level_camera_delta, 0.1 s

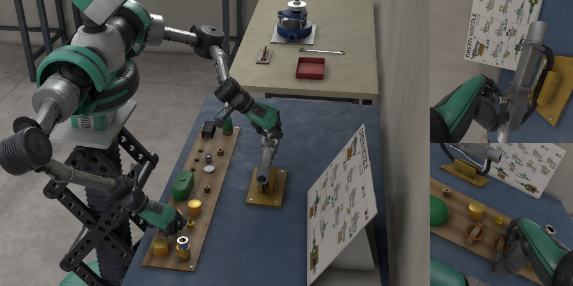R -173 1155 1383, 6 97 25, 98 -1 -20, 23, tips 17 20 106, 17 72 108, 6 44 70, -10 40 62, -21 39 57. L 148 1005 1646, 30 86 40, -82 2 57, 5, tips 18 -32 107, 18 -59 108, 6 -44 68, -10 -42 60, -21 -40 54. Base. Camera 1969, -2 53 85, 100 3 0

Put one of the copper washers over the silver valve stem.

R501499500500500500485t499503499i500496499m500500497r500500497l500501498 L500501500500500500497t500499499i500503499m500500499r500501501l500500501 B500500500
